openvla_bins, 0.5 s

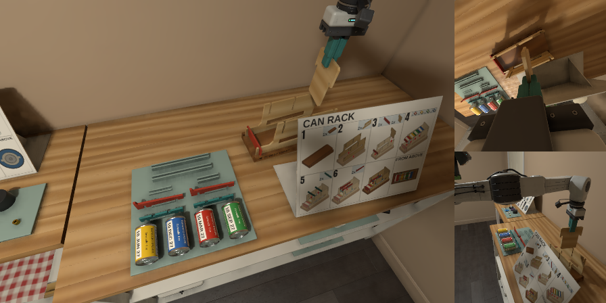R 278 -247 556, -1 62 78, 100 -5 4, 5. Base. Camera 606, 0 -62 -79

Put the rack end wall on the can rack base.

173 122 160 129 101 92 0 128 128 128
